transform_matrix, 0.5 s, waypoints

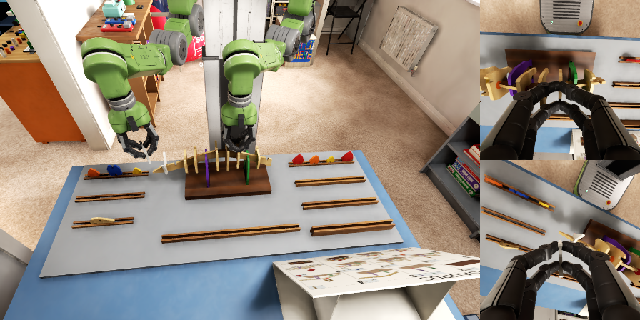R 467 -309 194, 1 7 -100, -41 91 6, 0, tips 18 -7 145, 18 8 145, -18 9 146, -18 -7 146. L 456 -42 184, 0 0 -100, -1 100 0, 0, tips 18 3 145, 18 -6 146, -18 -5 146, -18 5 146. Base. Camera 987 -115 698, -67 10 -74, 11 99 4
right matrix: -0.912 -0.411 0.009 0.467 -0.409 0.910 0.067 -0.309 -0.035 0.057 -0.998 0.194; gripper: 0.000; thumb: 0.018 -0.007 0.145; index: 0.018 0.008 0.145; middle: -0.018 0.009 0.146; ring: -0.018 -0.007 0.146
left matrix: -1.000 -0.007 0.001 0.456 -0.007 1.000 0.000 -0.042 -0.001 0.000 -1.000 0.184; gripper: 0.000; thumb: 0.018 0.003 0.145; index: 0.018 -0.006 0.146; middle: -0.018 -0.005 0.146; ring: -0.018 0.005 0.146
base: 0.000 0.000 0.000

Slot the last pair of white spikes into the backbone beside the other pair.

right matrix: -0.996 -0.084 0.002 0.458 -0.084 0.992 0.091 -0.251 -0.010 0.091 -0.996 0.189; thumb: 0.018 0.017 0.130; index: 0.018 -0.027 0.121; middle: -0.018 -0.028 0.120; ring: -0.018 0.031 0.120
left matrix: -1.000 -0.007 -0.002 0.456 -0.007 1.000 0.001 -0.042 0.002 0.001 -1.000 0.181; thumb: 0.018 -0.022 0.129; index: 0.018 0.031 0.120; middle: -0.018 0.033 0.118; ring: -0.018 -0.033 0.119
